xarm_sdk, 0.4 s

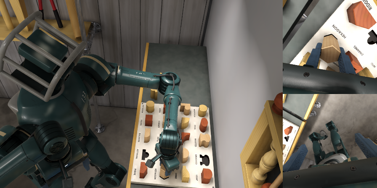R 290 -218 367, 0 0 -100, -35 -94 0, 110. L 463 91 84, 0 0 -100, -82 58 0, 36. Base. Camera 649 -426 1124, -34 58 -74, 86 51 1
right.set_servo_cartesian([290.2, -218.4, 367.3, 179.9, 0.0, -20.2])
right.set_gripper_position(850)
left.set_servo_cartesian([463.3, 91.2, 83.8, 179.9, 0.0, -125.1])
left.set_gripper_position(282)
base.move(0.0, 0.0, 0.0)

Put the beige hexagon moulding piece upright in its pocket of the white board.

right.set_servo_cartesian([290.3, -218.4, 367.2, 179.9, 0.0, -20.2])
left.set_servo_cartesian([463.0, 92.0, 75.3, 179.8, -0.1, -125.1])
left.set_gripper_position(178)
base.move(-0.1, 0.2, 0.0)
